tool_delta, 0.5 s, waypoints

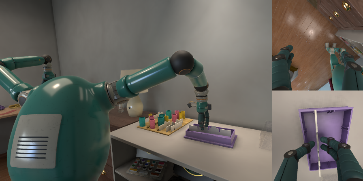R 352 332 861, 5 100 5, 63 -7 77, 14, tips 0 -16 145, 12 15 146, -12 15 146. L -641 104 1173, 0 100 0, 99 0 -17, 126, tips 0 75 145, 12 -74 147, -12 -74 147. Base. Camera 404, -1 12 99, 100 7 0

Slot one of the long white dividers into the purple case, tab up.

R475500500502501500486t500508500i500492500m500492500 L500500500 B500500500
